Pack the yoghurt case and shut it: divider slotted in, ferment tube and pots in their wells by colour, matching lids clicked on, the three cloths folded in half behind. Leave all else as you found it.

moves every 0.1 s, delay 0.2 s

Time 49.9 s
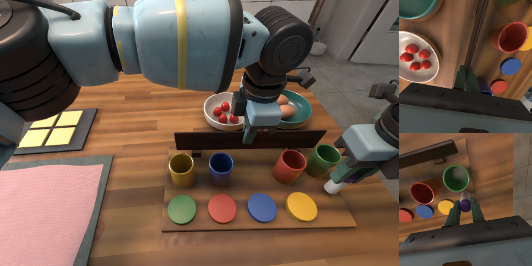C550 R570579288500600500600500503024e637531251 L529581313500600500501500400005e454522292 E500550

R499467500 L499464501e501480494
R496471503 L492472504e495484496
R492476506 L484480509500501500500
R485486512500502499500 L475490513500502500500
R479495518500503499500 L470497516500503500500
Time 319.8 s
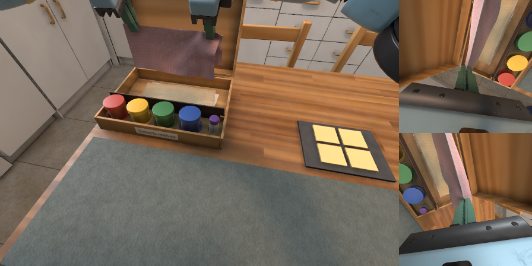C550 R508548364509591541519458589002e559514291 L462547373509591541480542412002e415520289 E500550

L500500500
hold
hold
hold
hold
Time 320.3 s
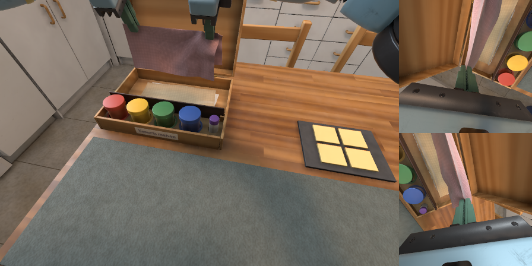C550 R508548364509591541519458589002e559514291 L462547373509591541480542412002e415520289 E500550

hold
R501504505 L501504505
R502509510 L502509510
R503515515 L502514514
R503517518 L503516517
R503517519 L503517518
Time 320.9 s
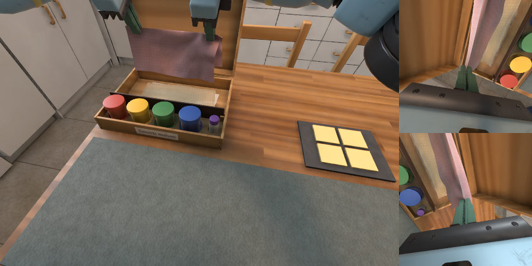C550 R509551368509591541519458589002e557517291 L463551377509591541480542411002e419522291 E500550

R503517519 L503517517
R502518517 L503518516
R502520514 L502519514
R502522512 L502521512
R502523510 L502521509
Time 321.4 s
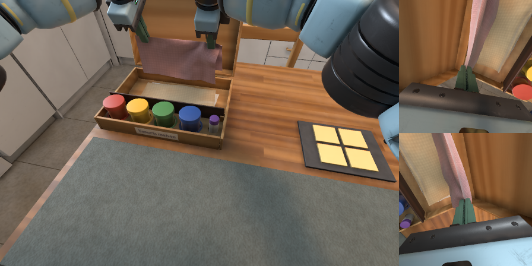C550 R510561377509591541519458589002e548523292 L465561386509591541480542411002e430527293 E500550

R501518507 L501517507
R500512504 L501511504
R501508501 L500508501
R500508499 L500507498
R499508497 L499508496
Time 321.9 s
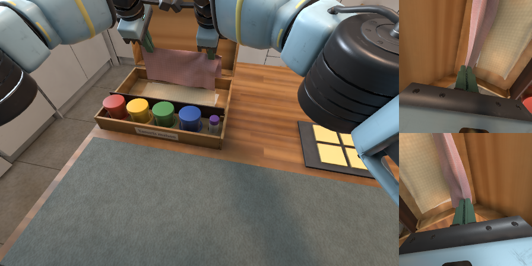C550 R511570380509591541519458589002e545529292 L466569389509591541480542412002e434531294 E500550

R499509495499500500500 L498510495
R499509493 L498510494499501500500
R499508492498500500500 L499510493498501501500
R499508491498500501500 L499509492498500501500
R498508491498500501500 L498508492498499500500
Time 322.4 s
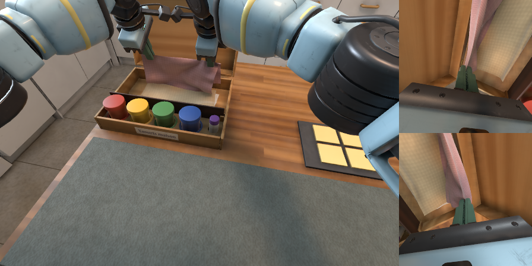C550 R510575377509591540519459589002e550531293 L465574386509591540479541411002e428534294 E500550

R498508491498500500500e508499501 L498508492498500500500e491500499
R498508491498500500500 L498509493498500500500
R499506493 L499507494498500500500
R499504496 L499505496
R500502498499500500500
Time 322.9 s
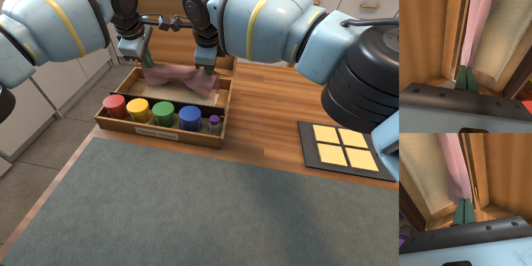C550 R509579373508592537520462590002e555531294 L464579382508593537479538410002e423535293 E500550

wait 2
R500500500
L500500500
hold
R499500500
R499500501 L499500500
hold
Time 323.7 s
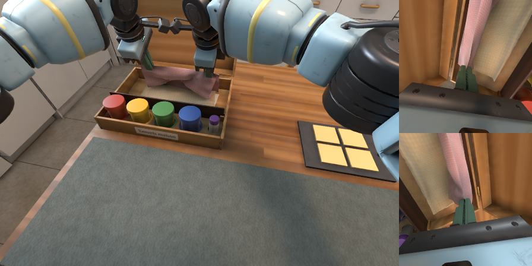C550 R509579372508593537520463591002e555531294 L464579382508593537479538410002e423535293 E500550

hold
hold
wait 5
R499500496499499500500 L499500497499500500500
R499500493 L498500493498500501500
R498500490498500500500 L498500489498500501500
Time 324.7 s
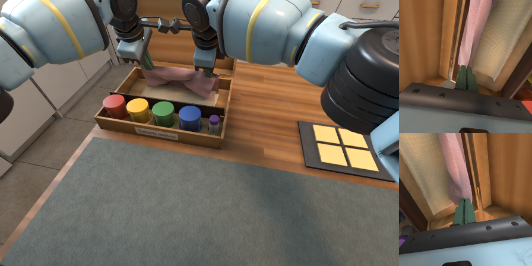C550 R509579372508593536519463591002e555531294 L464579381508593536479537409002e422535293 E500550

R498500488497500501500 L497500487497500501500
R497501487496500501500 L496501486497500501500
R497502487496500501500 L498501487497500501500
R497503487496500501500 L497502487496500501500
R498505488496500500500 L498504488496500500500
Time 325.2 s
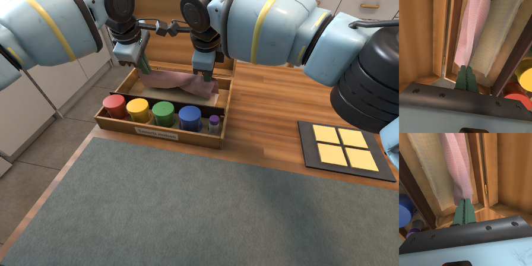C550 R507580366506595531520468593002e558531294 L462579374506595532479533408002e417535292 E500550

R498507489496500500500 L498507489496500501500
R498508490496500501500 L497509489495500501500
R498509490495500501500 L498509489495500501500
R498509490495500501500 L498509490495500501500
R498510491496500501500 L498510492495500501500
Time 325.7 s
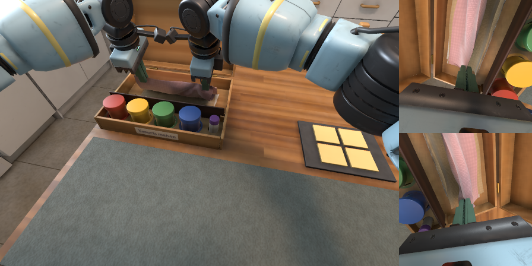C550 R506583360505597524520476595002e560533294 L461583368505597524478525406002e414537291 E500550

R498511492496500501500 L498511493495500501500
R499511494495500501500 L499512494495500501500
R499512495495500501500 L499513495495500501500
R499513495495500501500 L499513496496500501500
R499512495496500501500 L499512496496500501500
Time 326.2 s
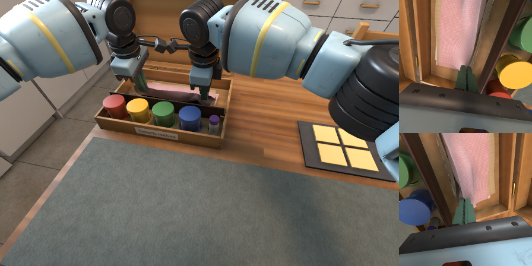C550 R505589356503599516521484597002e560537295 L460589364503599515478515404002e415539292 E500550

R499508496497500501500 L499510497497500501500
R500506498 L500507498498500500500
R500503499499500500500 L500503499
hold
hold
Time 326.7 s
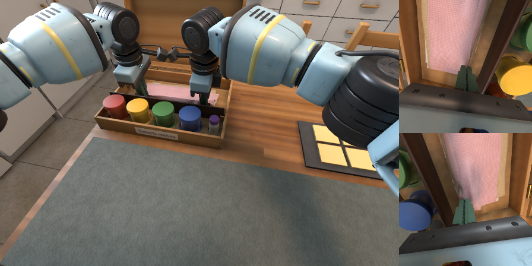C550 R505594354502599511521489597002e559540294 L460594363502599510478511403002e416541292 E500550

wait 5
R500500500500500500520 L500500500500500500520
hold
hold
hold
hold
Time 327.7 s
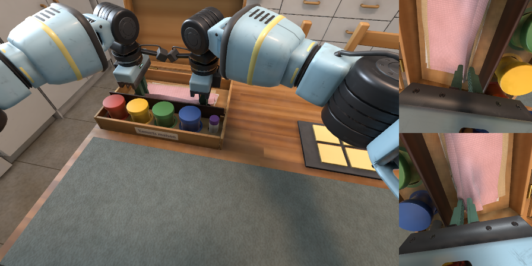C550 R505594354502599511521489597016e559540295 L460594363502599510478511403021e416541292 E500550

hold
R500493499e499492500 L500493499e499492501
R500485499 L500485498500499501503
R500478499501500500503 L500477498502499500500
R500474500503500499506 L500474500503500499504
R500472502505500499500 L500472503505500499500
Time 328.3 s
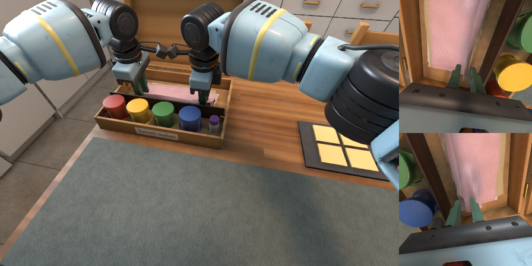C550 R505589354502599511521489597022e560536295 L460589363502599511478511403025e415538292 E500550

R500471503506500499504 L502471504506500499504
R501472503507500499500 L501471504506500499500
R501473503507500498500 L501473504506500498500
R501479503504500498500 L500479503505500499500
R500486502503500499500 L500487502503500499500
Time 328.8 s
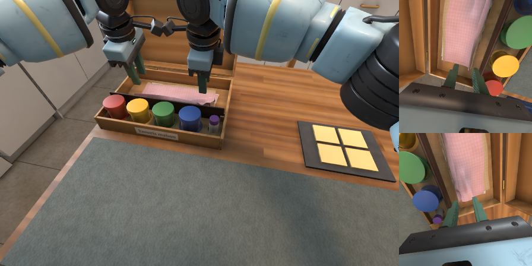C550 R505574355504598521520478595032e562528294 L460574364504598521479521405032e412532290 E500550

R500494501 L501494502
L501498501501500500500
R500500500
hold
hold
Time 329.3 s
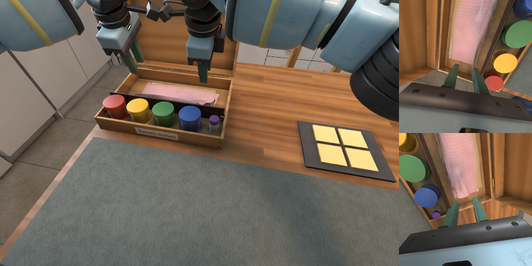C550 R505569356506597525520474594032e562526294 L460569365505597525479526406032e412530290 E500550

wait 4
R500505502498500501496 L501505502498500500496
R501511504496500501488e495503500 L502511503496500501487
R502516506495500501500 L504517505495500501500e515503505
R502517507495500501491 L505518507494500501492e521503505
R501519507494500502500 L505519508494500501500
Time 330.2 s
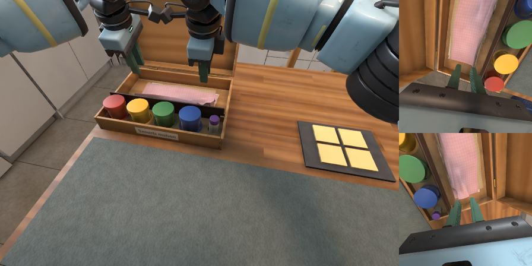C550 R505572357505598521520478595020e560527294 L461572366504598521479522405019e416531291 E500550

R502520508494500502495 L505520508494501501495
R502521508494500501500 L504521507494500501500
R501520507494500501495 L505519506494500501495
R500519504495500501500 L503520503495500502500
R501519501495500501500 L502520501496500502500
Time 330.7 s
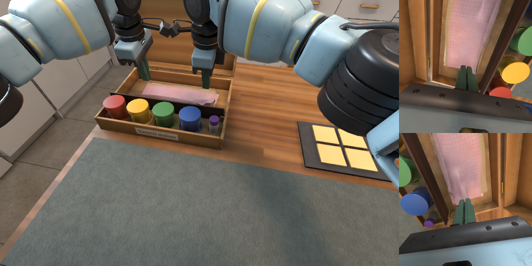C550 R506583361502599510521490597000e550534293 L464583370503600509478510403000e432535295 E500550

R500515499497500501500 L500516500497500501500
R499510498498500501500 L500511499
R500505500
R500502500 L499501500500500500500
hold
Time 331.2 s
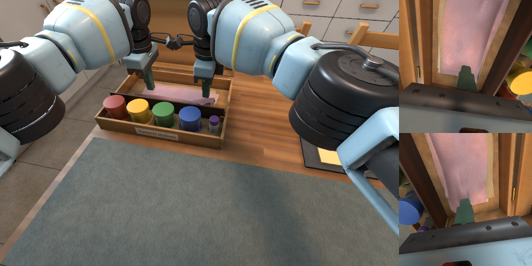C550 R507591361500600503521497598000e545538292 L464592370501600503478503403000e439539295 E500550

hold
hold
hold
R500500499 L500500499
R499501497 L500501497
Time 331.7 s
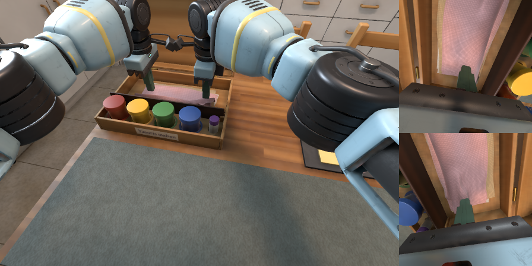C550 R507591361500600503521497598000e545538292 L464592370501600503478503403000e439539295 E500550

R499503496 L499503496499500501500
R499504496 L499503495
R500504496499500500500 L499503495499500500500
R499503495 L498503495
R498502494 L499503494499500500500
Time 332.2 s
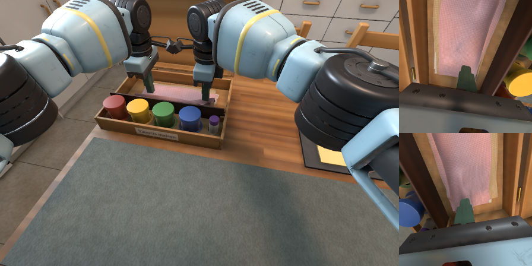C550 R506593359500600503521497598000e549539293 L464593368500600502478502403000e435540295 E500550

R499502495499500500500 L499502494
R499502495 L499501494499500500500
R499502494 L499501495
R500501494 L499502495499500500500
R499501495499500500500 L499502494
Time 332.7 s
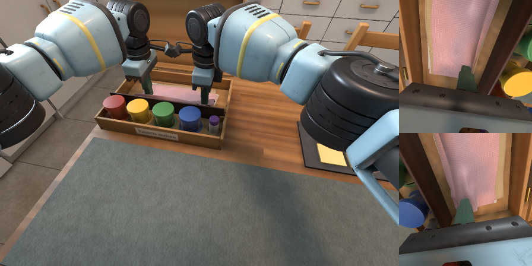C550 R506594356500600502521498598000e552540294 L463594365500600501478501403000e430541294 E500550

R499502495 L499501494
R498502494 L499501495
R499502494 L499501495499500500500
R499502494499500500500 L499502495e493498499
R499502495 L499502495
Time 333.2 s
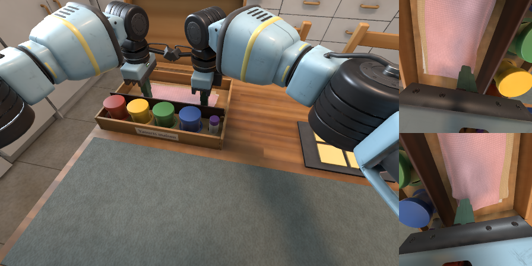C550 R505595353500600501521499598000e555541294 L462595362500600500478500402000e425542294 E500550

R499501495e505498500 L498501495
R499500495 L499501495
R499501495 L499502495
R499502496 L499502496
hold
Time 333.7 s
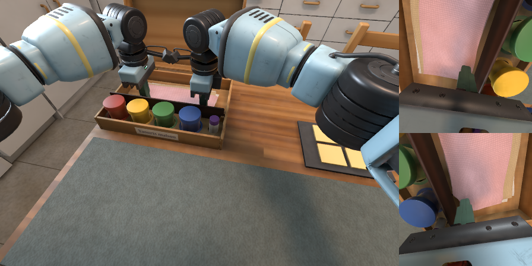C550 R504595350500600500521500598000e558540294 L462595359500600500478500403000e421541293 E500550

hold
hold
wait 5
R500493500 L500493500
R500485500500499500510 L501485501500500500510
R500477501502499500506 L501477502502500500506
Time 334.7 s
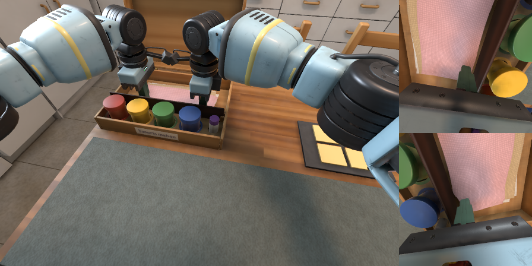C550 R504594350500600500521500598000e558540294 L462594359500600500478500403000e421541293 E500550

R500473502504500500508 L501474502504500499508
R501472503505501499500 L500471502505500499500
R501472503506500498505 L500472503506500499506
R501471503507500498500e504481499 L501471503507500499500
R501471503507500499504e504480499 L501472503507500498505
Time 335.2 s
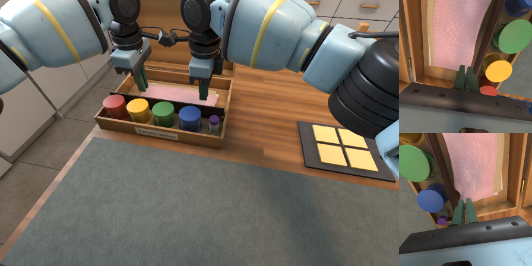C550 R505580351502600507521492598011e560533294 L462580360501600507478507403010e418534292 E500550

R501471503506500499500 L501471503506500498500
R501473504506500499500 L501473503506500499500
R501479503505500499500 L501479503505500499500
R500486501503500499500 L500486502503500499500e497492498
R500494501 L500494501e498494498
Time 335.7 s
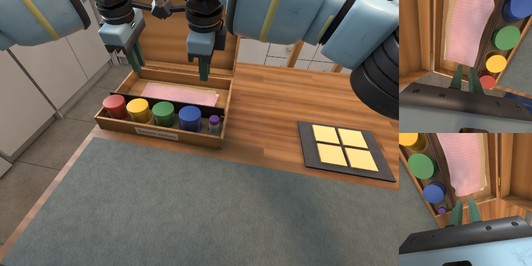C550 R505565353504598519520481596015e561524293 L463566362504598519478519404015e415528291 E500550

R500498501501500500500 L500498500
hold
hold
L500501500
hold
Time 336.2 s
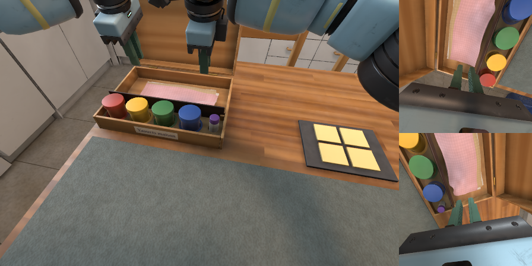C550 R505562353504598521520479596015e561522293 L463562362504598520478520405015e414525290 E500550

hold
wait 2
R503499496500500500503 L500496502502496498504
R508498492500500500507 L499492505503493495509
R512497490 L498488507504491493500
R514496489501500500503 L498487508505488491504
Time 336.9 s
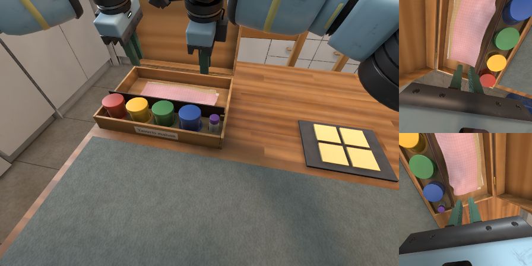C550 R505563352504598521520479596018e562522293 L463562362505598521481522404019e414525290 E500550

R514496488 L498486509505487490500
R515496487501500499503 L497485509505487490505
R515497487 L497485510505487491500
R514496487500500500504 L498485509505488491505
R514496487500500500500 L498485510505488490500
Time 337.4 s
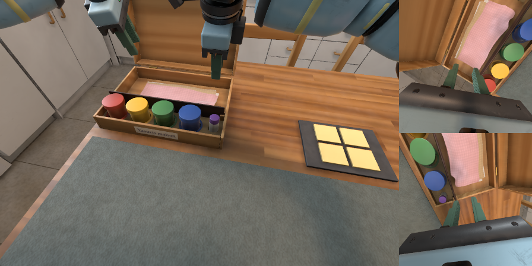C550 R514560345505597523520477595028e576522292 L461554367516593533509532406033e409525288 E500550

R515496487501500500503 L497485510505488490504
R515496487 L497486509505487491500
R515496487500500499503e518495494 L497485509505487491505
R515497487500500499500 L497485509505487491500
R514497487501500500504 L496485509505487490504
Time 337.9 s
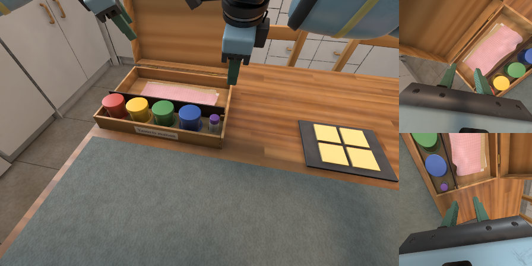C550 R522558338505597524520475595038e587521289 L460546372522586546537536414047e406525287 E500550

R514497487 L496485510506488491500
R515496488500500500503 L497485510506488491505
R515496488501500499500e509500497 L496485509505487490500e495496497
R515496487501500499503e517498492 L496485509505487490505
R514497487e517496491 L496484509505488491500
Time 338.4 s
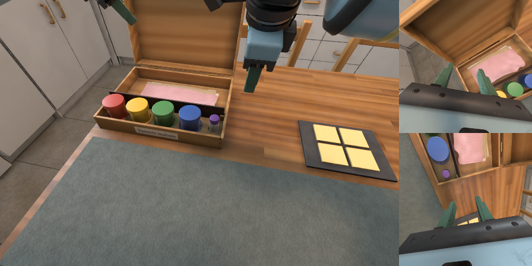C550 R529557332505597525520474595045e595521287 L458539377524577559560536428056e403525286 E500550

R515496487500500500503 L496485509505488491504
R515495488 L496483509505487491500
R514496487501500500504 L496485509505487491505
R514497487 L496485509505488491500e501495500
R515497487501500499503 L495485509505488491505e501495500
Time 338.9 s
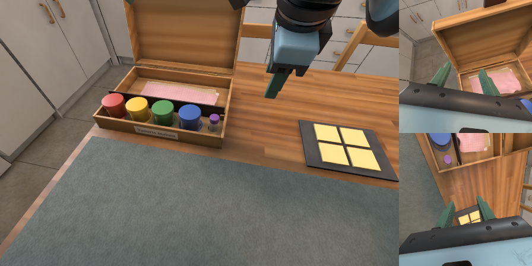C550 R538554324506596527520472594055e605519281 L456529382521566572583528451070e403523285 E500550

R515496487 L495485509505487491500e502497500
R515496487500501500503 L495486509505487490504e503498501
R515496488500501500500 L495485509506487490500e503497501
R514496488501500500504 L495484509506487491505
R514496487 L495483508505488491500
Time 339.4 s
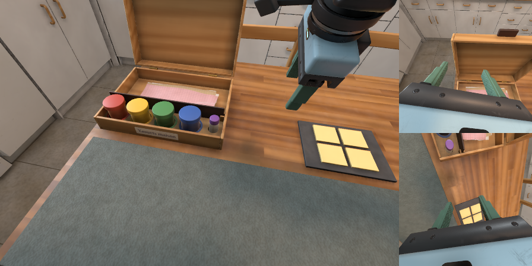C550 R546552317506596529520471593061e613519276 L453521388514556582596515474079e404521285 E500550

R514497487 L495485508505488491500
R511497491500500499500 L496489506504490493500
R507498494 L497493504503494496500
R503499497500500500500 L498497502501497498500
R501500499
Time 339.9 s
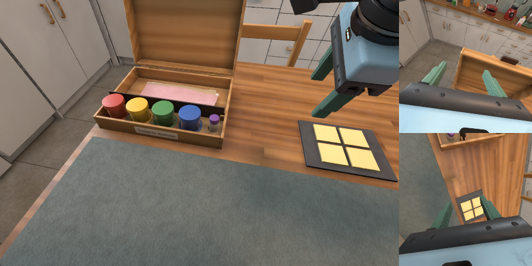C550 R552550311507595530520469593065e619519271 L451513391504547588600501495084e407520286 E500550

hold
L500500500
B500501499
B500501489
B500500472
B500500456
